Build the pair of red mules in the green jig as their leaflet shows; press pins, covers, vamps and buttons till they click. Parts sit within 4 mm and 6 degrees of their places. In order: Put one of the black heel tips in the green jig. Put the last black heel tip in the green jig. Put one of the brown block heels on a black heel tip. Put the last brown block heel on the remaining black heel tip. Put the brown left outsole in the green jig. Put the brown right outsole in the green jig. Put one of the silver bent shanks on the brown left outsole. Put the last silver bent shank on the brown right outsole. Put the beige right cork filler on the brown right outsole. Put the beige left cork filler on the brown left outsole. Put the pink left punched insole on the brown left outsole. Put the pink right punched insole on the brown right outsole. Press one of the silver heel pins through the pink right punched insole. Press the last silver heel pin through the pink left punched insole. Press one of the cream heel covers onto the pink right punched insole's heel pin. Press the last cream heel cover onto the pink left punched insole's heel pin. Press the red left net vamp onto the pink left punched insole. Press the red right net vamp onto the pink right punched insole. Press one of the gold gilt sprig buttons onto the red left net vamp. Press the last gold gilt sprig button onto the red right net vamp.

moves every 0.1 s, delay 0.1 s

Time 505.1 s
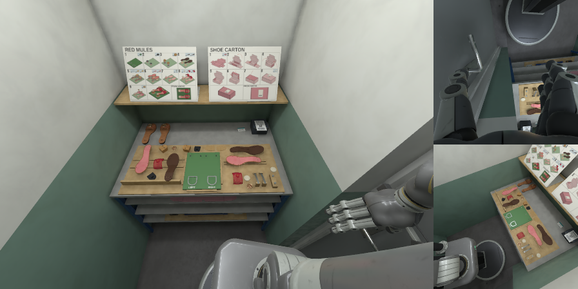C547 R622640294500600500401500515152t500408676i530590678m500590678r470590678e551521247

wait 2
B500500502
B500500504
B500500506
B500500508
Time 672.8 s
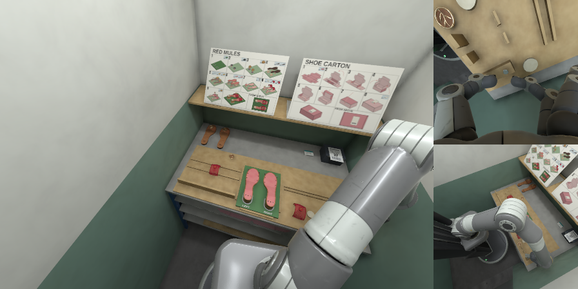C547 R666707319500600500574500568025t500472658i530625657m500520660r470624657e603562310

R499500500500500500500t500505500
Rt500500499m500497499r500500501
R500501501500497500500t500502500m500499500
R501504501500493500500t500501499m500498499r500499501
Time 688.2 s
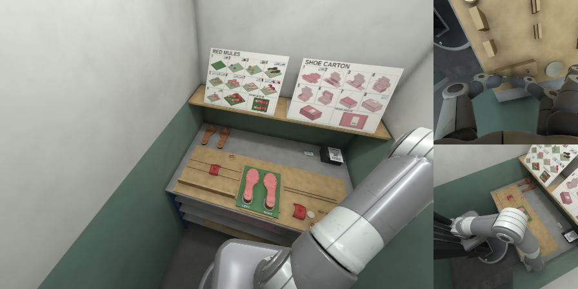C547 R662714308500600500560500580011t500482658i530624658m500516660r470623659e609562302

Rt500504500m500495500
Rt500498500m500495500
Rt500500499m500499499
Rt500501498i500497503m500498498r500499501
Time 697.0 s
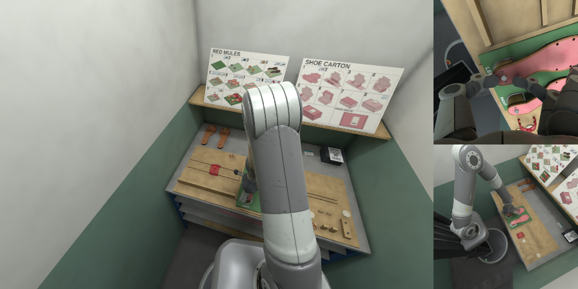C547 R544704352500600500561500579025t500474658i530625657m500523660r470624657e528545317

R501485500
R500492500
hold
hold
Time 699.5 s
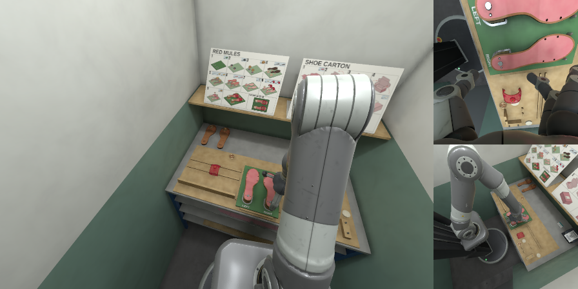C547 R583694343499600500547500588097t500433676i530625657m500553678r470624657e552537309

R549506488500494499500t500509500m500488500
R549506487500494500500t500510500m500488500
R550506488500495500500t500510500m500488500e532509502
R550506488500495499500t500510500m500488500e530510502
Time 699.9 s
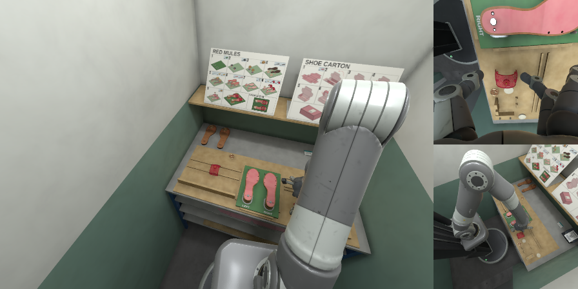C547 R605696338499600500539500592071t500444676i530625657m500538678r470624657e566541310

R549507488500494499500t500510500m500488500e532511500
R544510489501495500500t500511500m500488500e531512500
R536514491501496500500t500512500m500495500e528514501
R524515494500497499500t500512500m500496500e523513503
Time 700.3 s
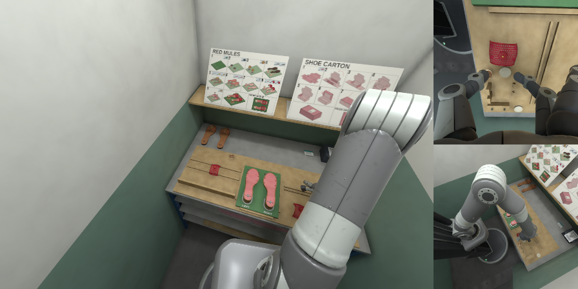C547 R624701333499600500531500595046t500456676i530625657m500525678r470624657e580546310

R512514497t500513500e515510504
R504510499t500513500
Rt500505500m500498500
Rt500507498i500498502m500488496r500498502
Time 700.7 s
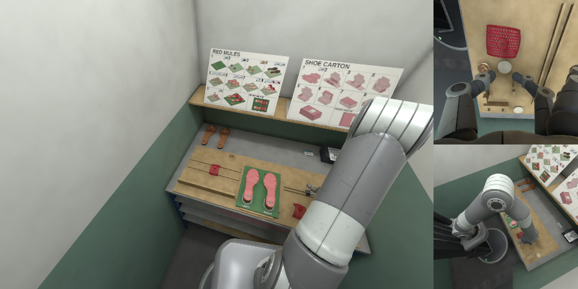C547 R628706332500600500530500595032t500468676i530625657m500523678r470624657e585550311

R499500500t500504500i500500499m500500499r500501500
Rt500507498i500499500m500494498r500499501
R500504500t500502500i500501499m500506502r500501499
R501509500t500503499i500503498m500497500r500499500
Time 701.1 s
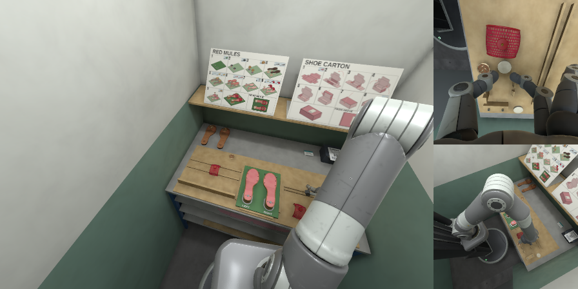C547 R628706332500600500530500595021t500474675i530620661m500518677r470623659e585550312

R501515499t500501501i500505496m500505502r500503497
R501519499r500504496
R500517499t500500501m500504501r500505496
R500512499r500505496
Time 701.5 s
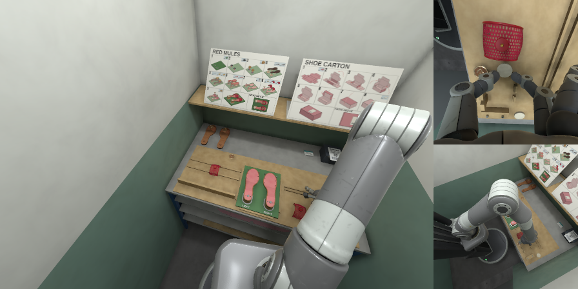C547 R628714332500600500530500595024t500475676i530623658m500522678r470622659e590555314

R500507500r500503497
Ri500502498
R500500500
Rt500505500m500495500r500502498
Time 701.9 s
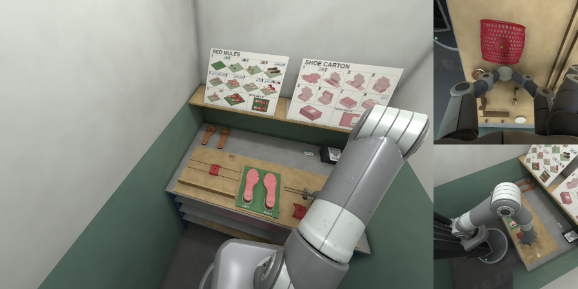C547 R628715332500600500530500595025t500475676i530623659m500523678r470622659e591556314

Ri500502498
Rt500506500m500494500
Rt500506500m500495500
Rt500504499i500501499m500494498r500502498
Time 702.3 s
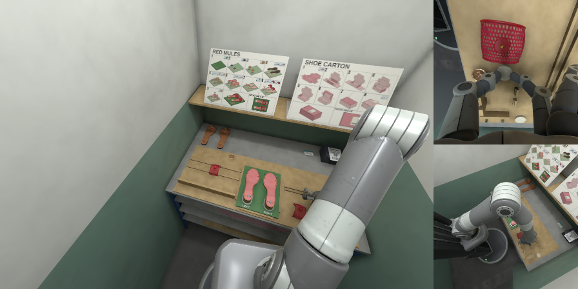C547 R628715332500600500530500595015t500480676i530622659m500518679r470622659e591556314

Rt500506497i500498501m500489495r500499501
Rt500508496i500494505m500485494r500494505
Ri500492506r500492506
Ri500494505r500491507
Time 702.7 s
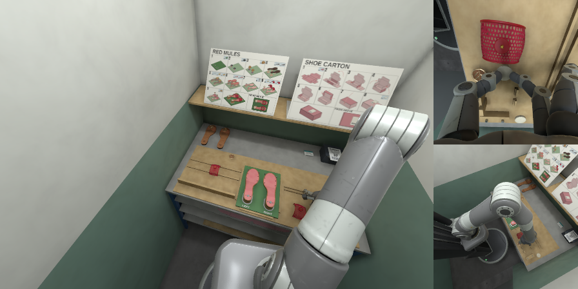C547 R628715332500600500530500595014t500480676i530615665m500518679r470618663e591556314

Rt500509497i500496503r500492506
Ri500498501r500493505
R500499500r500497502
R500490500
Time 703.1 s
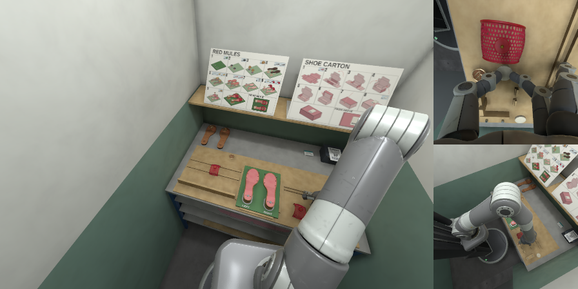C547 R628715332500600500530500595014t500480676i530609670m500518679r470609670e591556314

R498480501i500496502r500499500
R488468502i500495503r500498501
R476461504i500494503r500497502
R460469508501500500500i500495503r500495503
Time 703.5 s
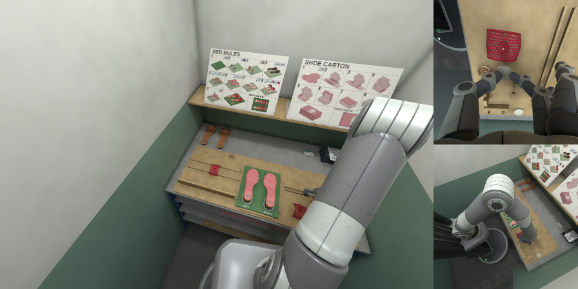C547 R623702333500600501530499595014t500480676i530603672m500518678r470606671e581546310

R446482511
R440491511500500501500i500496502r500498501
R439493512501500501500i500498501r500499501
R441493511
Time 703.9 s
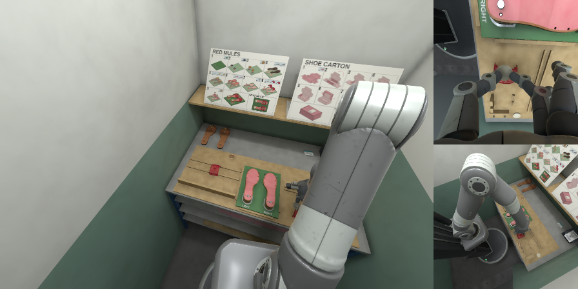C547 R597696337500600503530497595014t500480676i530599675m500518678r470603673e565538307

R444494510501500501500i500499500r500499500
R452498509r500503498
R463503507i500498500r500502498
R476507505i500497501r500499500
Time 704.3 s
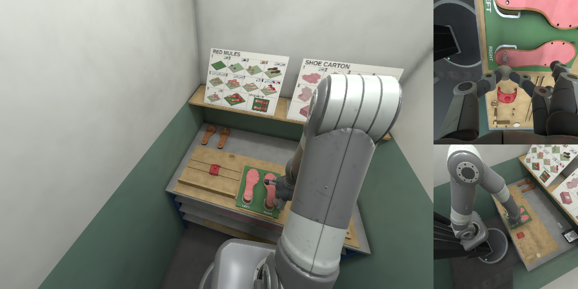C547 R576695341500600503530497595014t500480676i530597675m500518678r470604672e553536307

R488509503
R495506501r500495502
hold
R500500499501500500500r500495502
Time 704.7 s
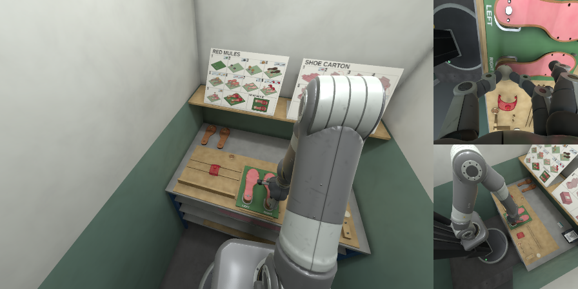C547 R573698342499600503530497595014t500480676i530595676m500518678r470598675e552537309

hold
hold
R501504502
R502507503e502506508
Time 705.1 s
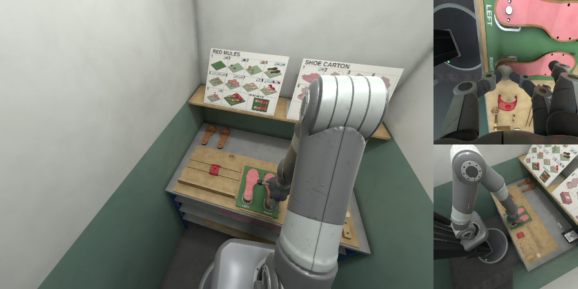C547 R573698342500600504530496595014t500480676i530595676m500518678r470596676e552537309

R502508503e502506507
R500506501e503505505
R500503500e502502502
Re501500501
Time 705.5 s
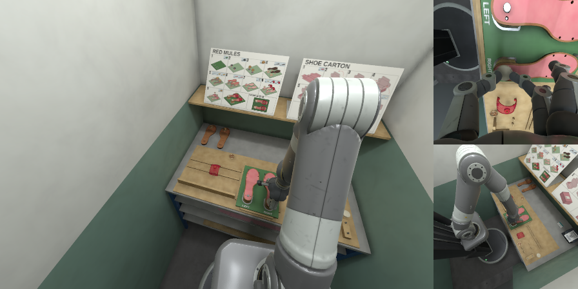C547 R573701343500600504530496595014t500480676i530595676m500518678r470596676e554539312

hold
hold
R500501500
R500503500
R500506500
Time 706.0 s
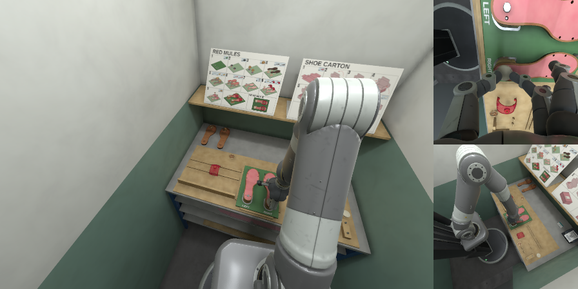C547 R573701343500600504530496595014t500480676i530595676m500518678r470596676e554540312

R500508500
R500510500
R500512500
R500512500
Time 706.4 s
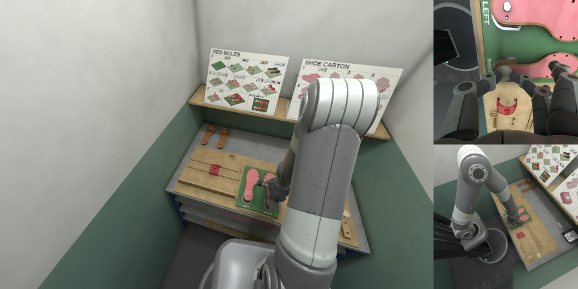C547 R573702343499600504531496595015t500480675i530595676m500518678r470596676e555540313

hold
hold
R500498501t500507498i500502499m500487496r500502499
R500496500t500501499i500514493m500495498r500513493
Rt500495500i500523486m500504499r500523486
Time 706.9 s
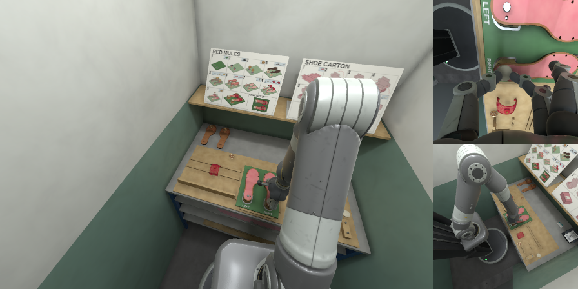C547 R573701343499600504530497595014t500480675i530599674m500518679r470600674e553540312

Rt500493500i500521486m500507499r500520487
Rt500493501i500515488m500508500r500515489
Ri500510492m500505501r500509493
hold
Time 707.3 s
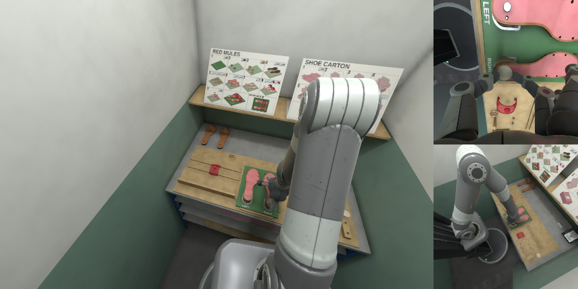C547 R573701343500600504530496595028t500474676i530622659m500525678r470622659e554539312

hold
R500492500
R500485500m500499500
R500485500
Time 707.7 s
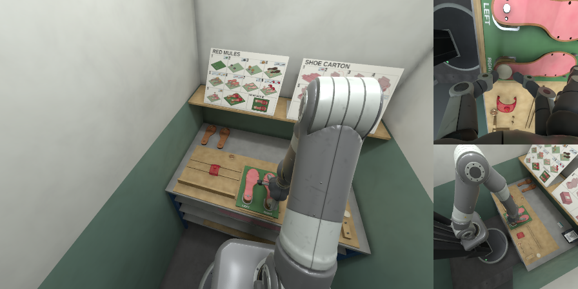C547 R573698343500600504530496595029t500473676i530625656m500526678r470625657e552537309

R499489500
hold
R500499500
hold
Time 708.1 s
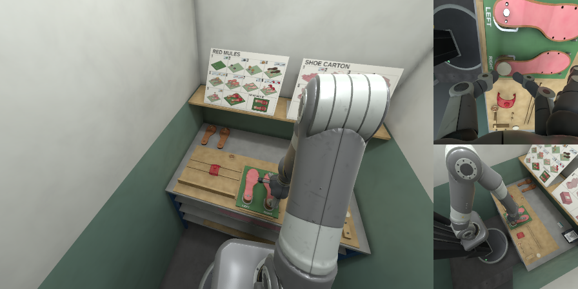C547 R573695343500600504530496595029t500473676i530625656m500525678r470625657e550536306

hold
Ri500499501m500501500
Rt500490504i500495505m500510503r500495504
Rt500469507i500484512m500527505r500485512
Rt500449503i500475517m500548503r500476516
Rt500446497i500472516m500549498r500474516
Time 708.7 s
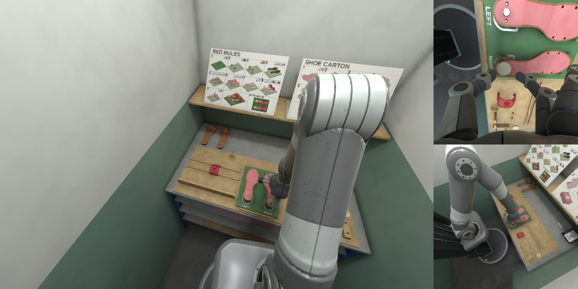C547 R573695343500600504530496595051t500463680i530619662m500536682r470619662e550536307

Rt500462493m500533495r500480510
Rt500479494m500520495
hold
hold
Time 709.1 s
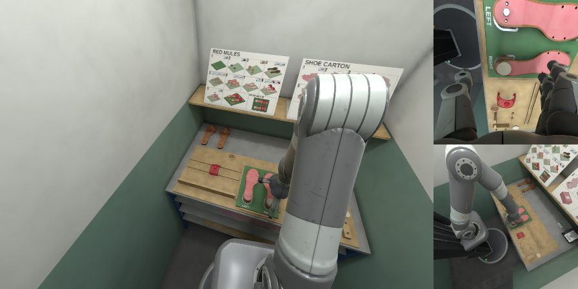C547 R573695343500600504530496595152t500410677i530592678m500588679r470591678e550536307

R501491500t500502499i500495500m500497499r500495500
R504482500t500511499i500487500m500488499r500488500
R518480498500498500500i500488500m500489500r500488500
R534484496499496500500t500509499i500489500m500489500r500489500
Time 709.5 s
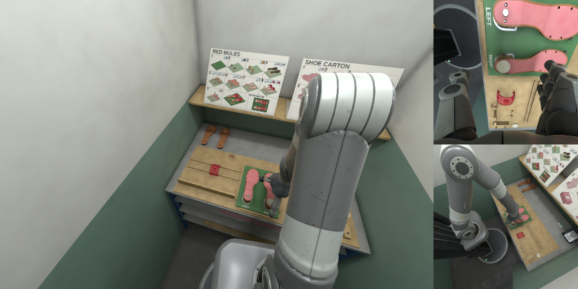C547 R575690343500600504530496595142t500416677i530581678m500581678r470582678e550533301

R548494496499496500500t500508500i500489500m500488500r500489500
R554503495499495500500t500507500i500489500m500489500r500489500
R556508494499494500500t500507500i500489500m500489500r500489500
R557509494499495500500t500507500i500488500m500489500r500489500
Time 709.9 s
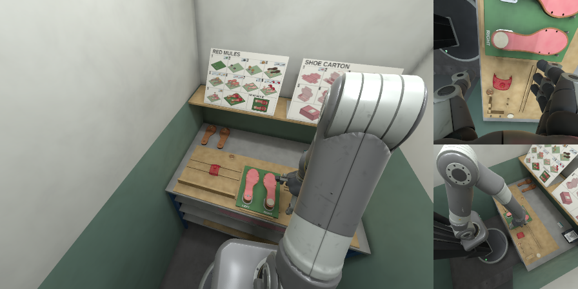C547 R593687341499600503524497597121t500424676i530569678m500569678r470569678e558534302

R557508494500495500500t500508500i500488500m500489500r500489500
R557508495500494499500t500509500i500488500m500489500r500489500
R557508494500494499500t500509499i500488500m500488500r500489500e531517508
R556508495500495499500t500510499i500488500m500488500r500488500e531518507
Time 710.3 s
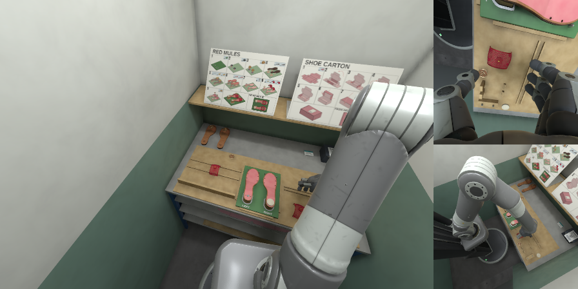C547 R622692338499600502513498599097t500434677i530553678m500554678r470554678e577542307

R556508495499495499500t500510500i500488500m500488500r500488500
R556508494499495499500t500511500i500488500m500488500r500488500
R556508494500495499500t500511500i500488500m500488500r500488500
R555508494500495499500t500511500i500488500m500488500r500488500
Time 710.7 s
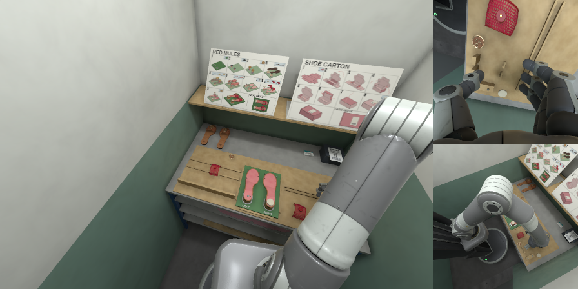C547 R647695336499600500505500600070t500445676i530538678m500539678r470540678e593552308

R554509494500495499500t500512500i500488500m500487500r500487500
R550510495500495499500t500512500i500495500m500494500r500489500
R540513496500496499500t500512500i500494500m500494500r500494500
R528515497500497499500t500512500m500496500r500496500
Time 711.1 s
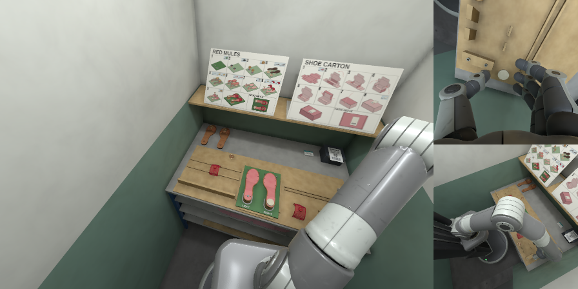C547 R668699333499600500498500600047t500457676i530527678m500527678r470527679e603561307

R516515499t500512500
R507512500t500501500
R501507500t500507498i500495499m500495499r500496499
Rt500504500i500499500m500500499r500500499
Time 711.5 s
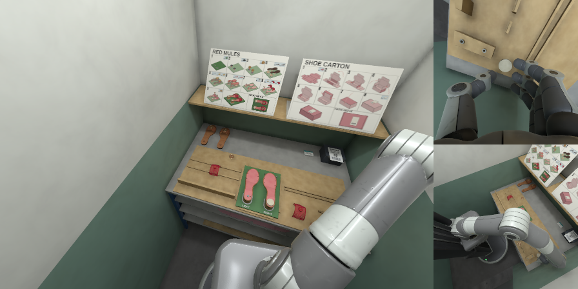C547 R676705333499600500496500600031t500469676i530524678m500523678r470523678e610568307

Rt500505500m500501500r500501500
Rt500504500i500502500
R500501500t500506498i500498499m500497499r500497499
R500506500t500502500i500501500m500501500r500501500
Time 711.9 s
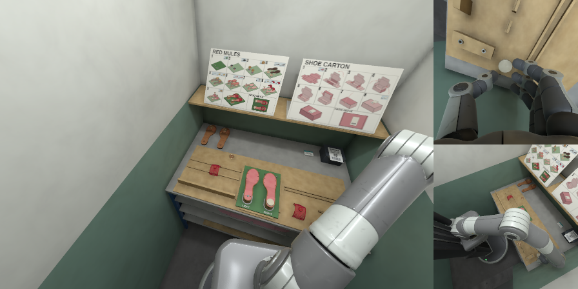C547 R676706333500600500496500600026t500473676i530522678m500523678r470523678e610568307

R500512500m500501500r500501500
R499517501
R498519501
R499515500
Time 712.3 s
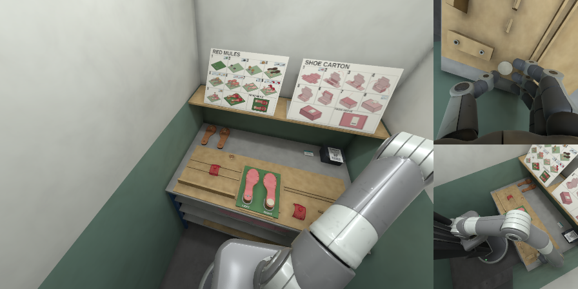C547 R676712333500600500496500600024t500475676i530523678m500523678r470523678e612573309

R500510500
R500505500
hold
hold
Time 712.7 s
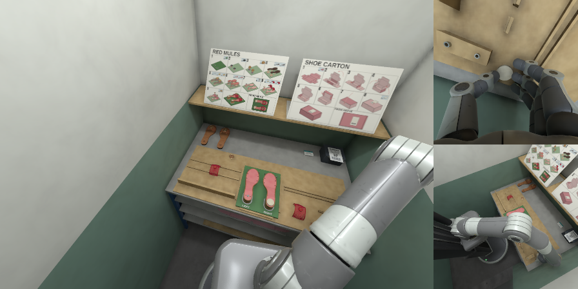C547 R676716333500600500496500600025t500475676i530523678m500523678r470523678e613575309

Rt500504500i500496500m500497500r500497500
Ri500495500m500496500r500496500
Rt500504500i500495500r500496500
Rt500504500i500495500m500496500r500496500
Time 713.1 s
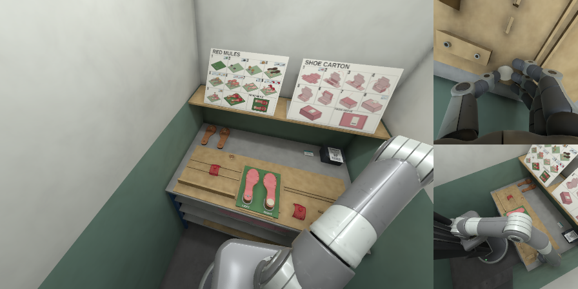C547 R676716333500600500496500600019t500478676i530519678m500520678r470520678e613574309

Rt500504500i500496500m500496500r500496500
Rt500501500i500500499m500501500r500501500
Rt500503498i500500499m500499499r500500499
Rt500507498i500497499m500496499r500497499
Rt500508497i500495499m500494498r500495499
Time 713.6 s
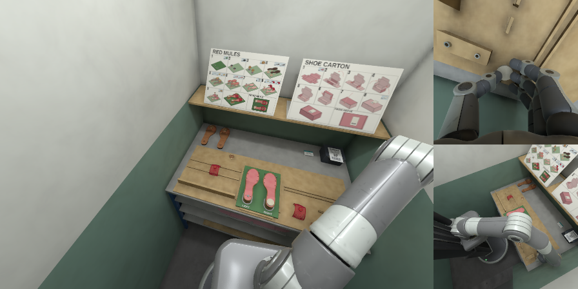C547 R676716333500600500496500600016t500481675i530516677m500520678r470518678e613574309

hold
hold
R499492500e495494501
R496482501m500493498e491487500
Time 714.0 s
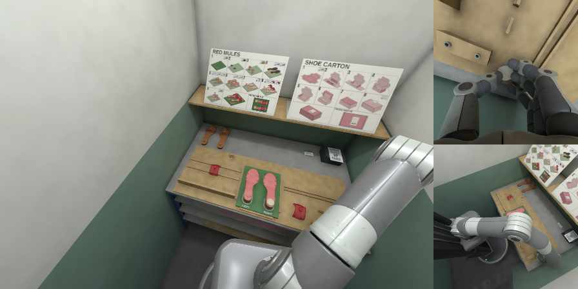C547 R676716333500600500496500600015t500482675i530512676m500521678r470513677e613574309

R482475503e483476499
R467475504e476469500
R454481507e471469502
R446489508e469473504
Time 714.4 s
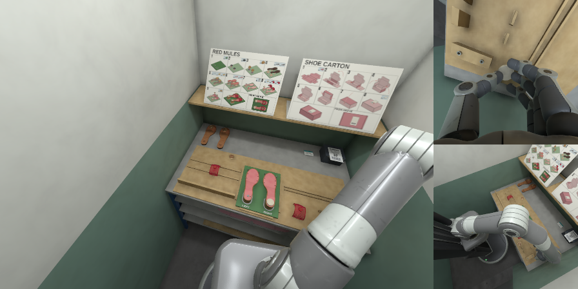C547 R666705334501600500496500600015t500483675i530511676m500521679r470513676e602561309

R443494508500500501500e469476504
R442494508501500501500e469478503
R442494507
R443494507
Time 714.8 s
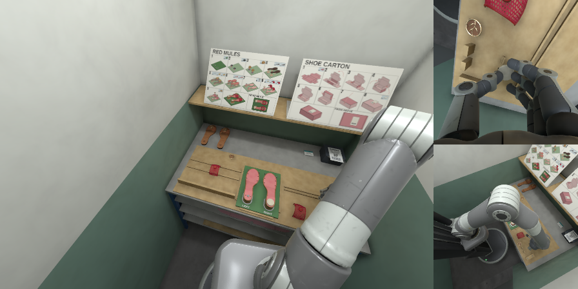C547 R640702338500600501496499600015t500483675i530511676m500521679r470513676e588551310

R443494508
R443494509
R442494508
R442494508500500501500
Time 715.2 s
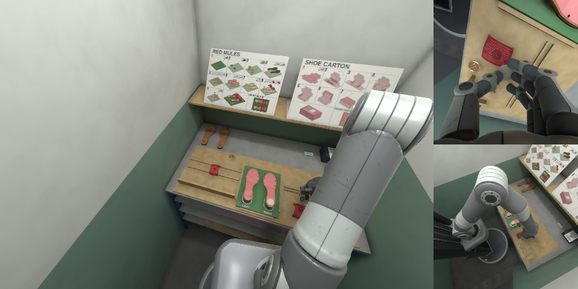C547 R614699341500600501496499600015t500483675i530511676m500521679r470513676e573543310

R443494508
R443494508501500501500
R443494508
R443494508
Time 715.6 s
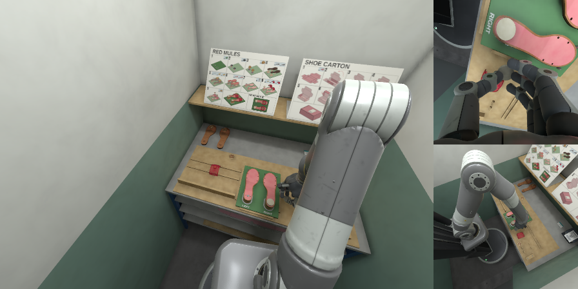C547 R589696345500600503496497600015t500483675i530511676m500521679r470513676e559538309

R443495508e463494498
R443495508e463495496
R444495508e466496495
R448496507e470497495
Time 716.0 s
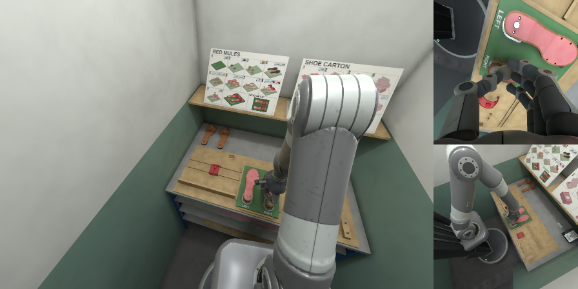C547 R563694348500600503496497600015t500483675i530511676m500521679r470513676e542536307

R457502506501500501500e477501500
R468508505
R481511503
R492511501
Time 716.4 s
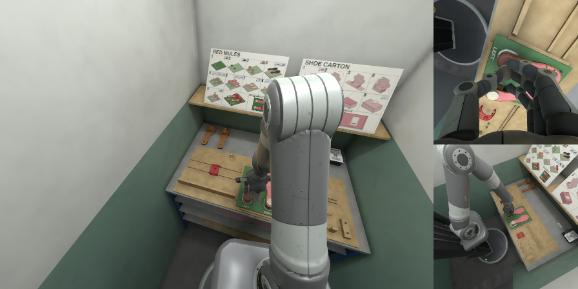C547 R547695351499600503496497600015t500483675i530511676m500521679r470513676e535537308

R498507500
hold
hold
hold
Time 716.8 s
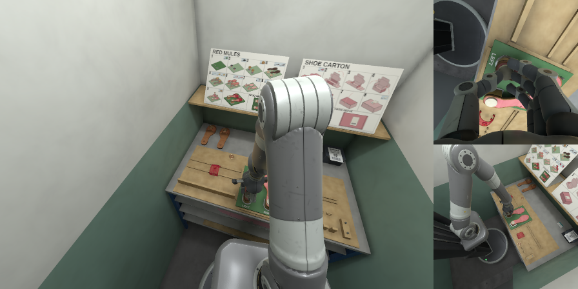C547 R544698351499600503496497600015t500483675i530511676m500521679r470513676e534539310

R500504501
R500508501
R500508501
R500506501
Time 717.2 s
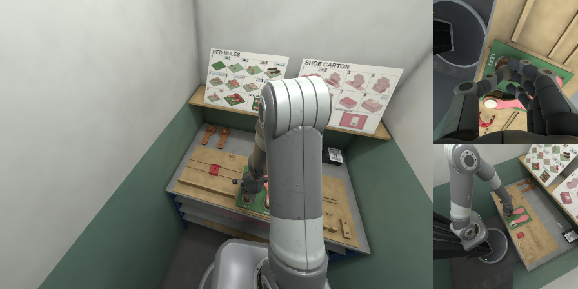C547 R544701351499600503496497600015t500483675i530511676m500521679r470513676e535540313

R501503500
hold
hold
R500502500
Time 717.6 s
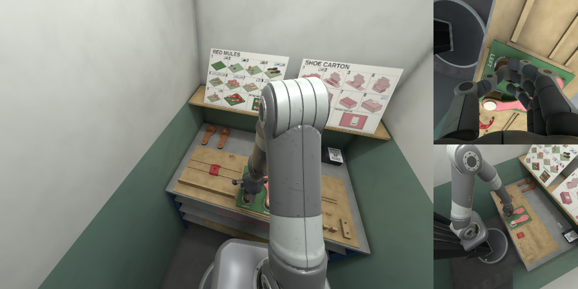C547 R544701351499600504496496600013t500483675i530511676m500519678r470513676e535541313

R500505500
R500508500
R500510499
R500511499
